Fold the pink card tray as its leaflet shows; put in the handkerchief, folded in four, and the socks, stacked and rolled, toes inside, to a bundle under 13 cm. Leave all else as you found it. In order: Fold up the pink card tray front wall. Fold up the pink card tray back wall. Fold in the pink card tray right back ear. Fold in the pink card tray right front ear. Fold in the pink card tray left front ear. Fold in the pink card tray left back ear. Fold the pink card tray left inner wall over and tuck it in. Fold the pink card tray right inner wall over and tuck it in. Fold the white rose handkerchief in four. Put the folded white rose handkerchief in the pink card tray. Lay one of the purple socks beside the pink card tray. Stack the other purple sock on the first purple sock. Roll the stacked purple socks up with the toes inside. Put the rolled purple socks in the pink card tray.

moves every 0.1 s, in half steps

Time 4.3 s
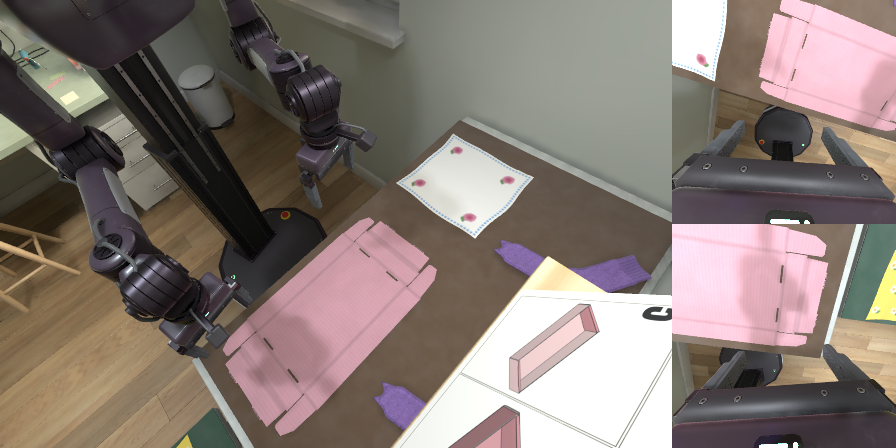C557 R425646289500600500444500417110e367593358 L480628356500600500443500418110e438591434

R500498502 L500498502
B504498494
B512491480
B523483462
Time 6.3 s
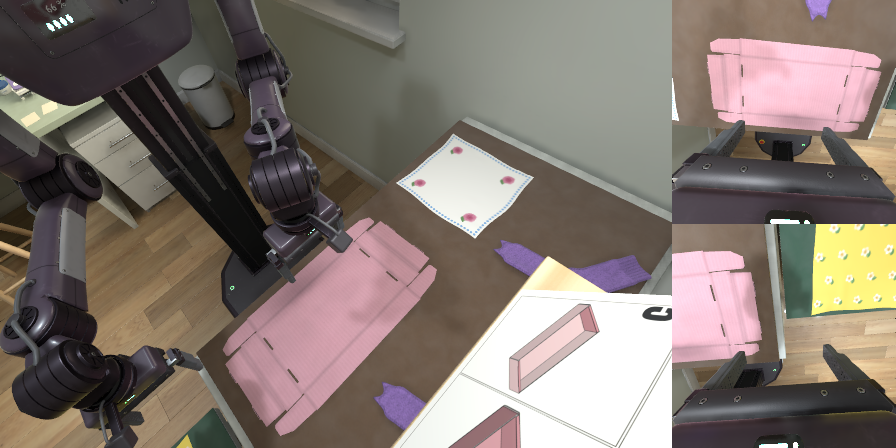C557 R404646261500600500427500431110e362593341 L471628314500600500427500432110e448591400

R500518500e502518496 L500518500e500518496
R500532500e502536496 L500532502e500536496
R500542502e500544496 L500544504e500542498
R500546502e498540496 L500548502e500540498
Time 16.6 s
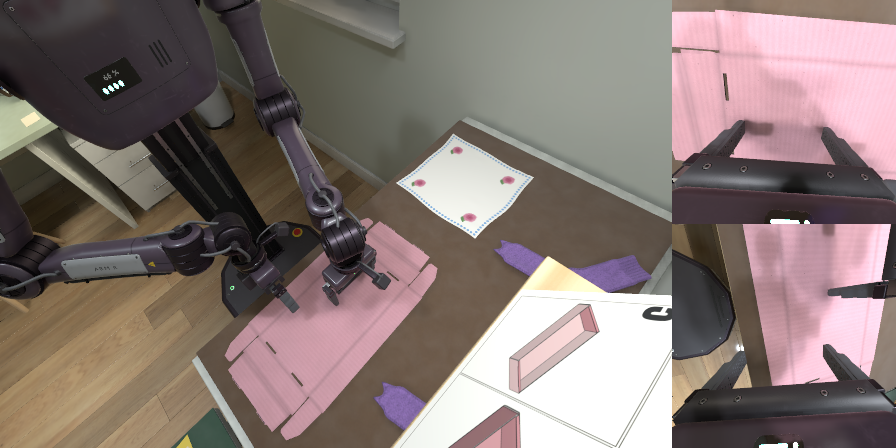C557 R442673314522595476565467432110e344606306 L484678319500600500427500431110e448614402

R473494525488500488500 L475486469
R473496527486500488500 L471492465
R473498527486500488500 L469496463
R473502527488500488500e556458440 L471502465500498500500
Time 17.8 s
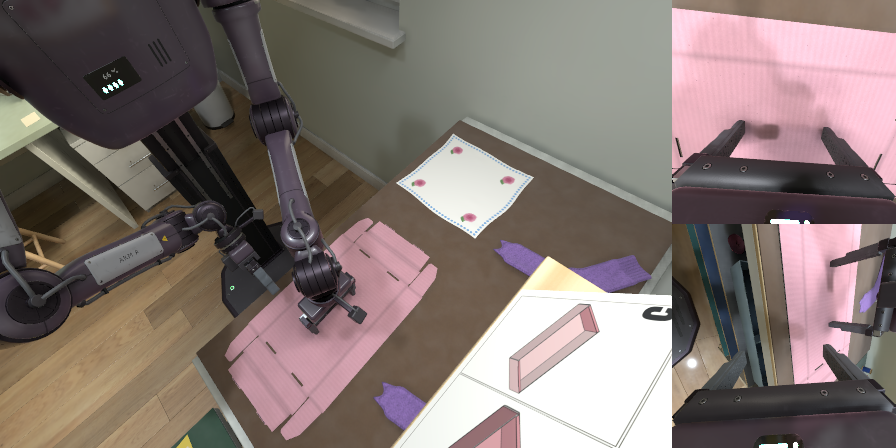C557 R433676321544576453552435444110e380586282 L472680304500600500429500429110e448611391

hold
L500506504
L500506512
L499506524
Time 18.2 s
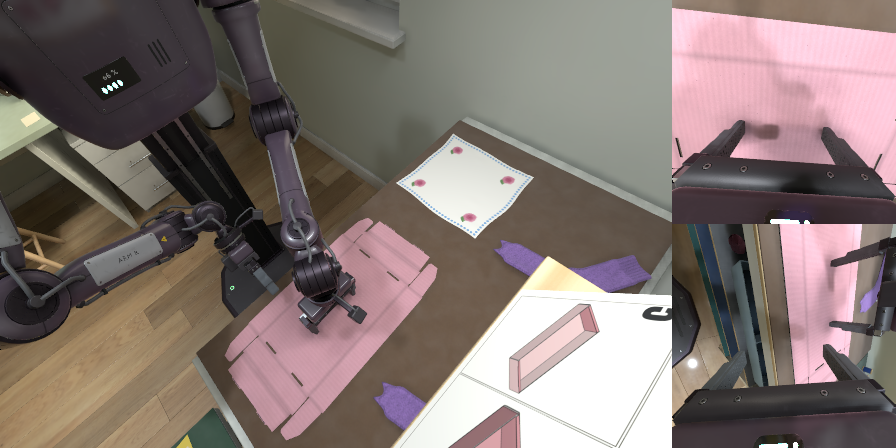C557 R433676321544577453552436444110e380586282 L472680304500600500429500429110e448611391

L499506538
L498506546500502502500
L500506550
L500506552
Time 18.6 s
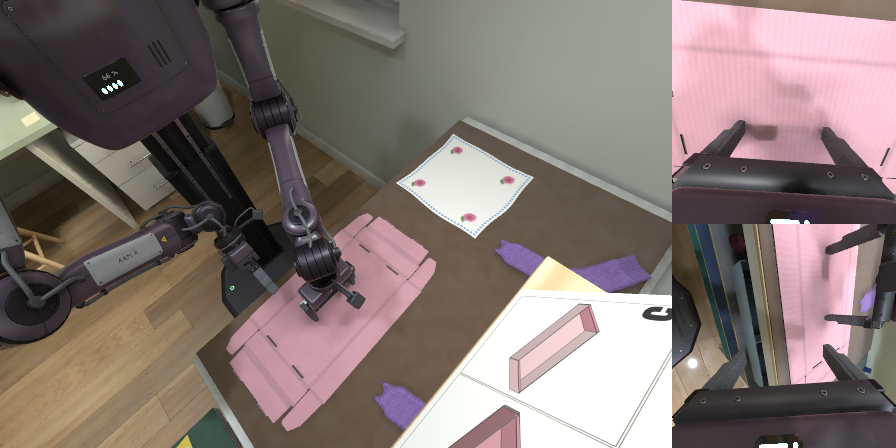C557 R433676321544577453552436444110e380586282 L472680312500600499428500431110e447613399

L498506552500500500500
L498506550
L498506550502502502500
L498506548
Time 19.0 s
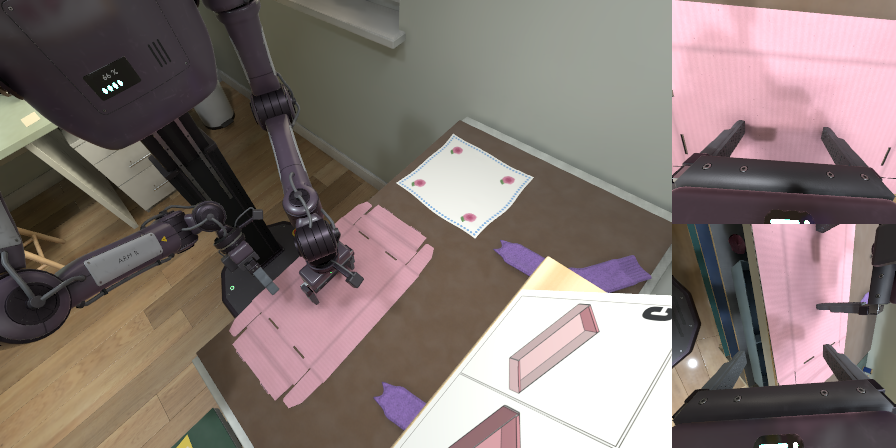C557 R433676321544577453552436444110e380586282 L472680322500600500427500431110e445615408

L501506542
L501506536500500500500
L499506524
hold
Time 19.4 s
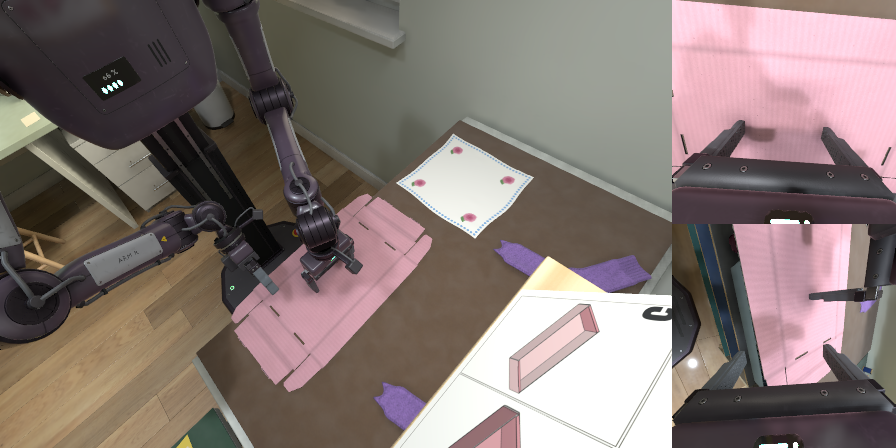C557 R433676321544577453552436444110e380586282 L472680328501600499427500432110e443615414

hold
R502496492 L500508506
R505490482500498500500 L500510504
R507490478500496500500
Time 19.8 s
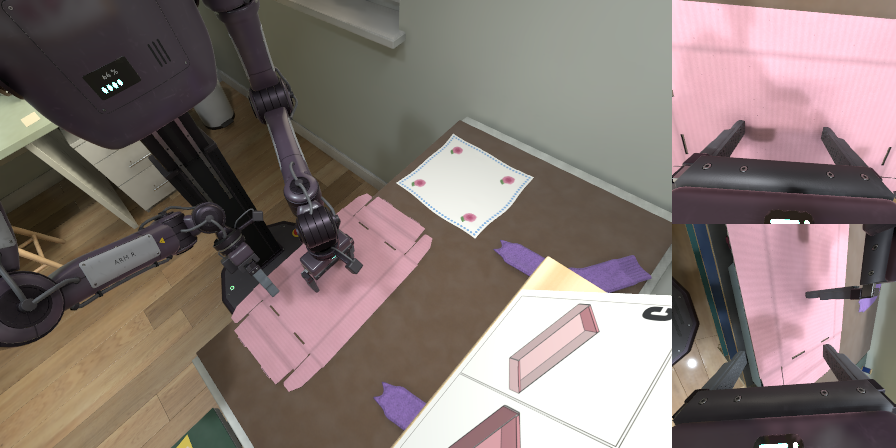C557 R433675319544577453553436444110e378585280 L472680328501600500427500432110e443615414

R507490480 L500512502
R504488488
R500486496
R502482498
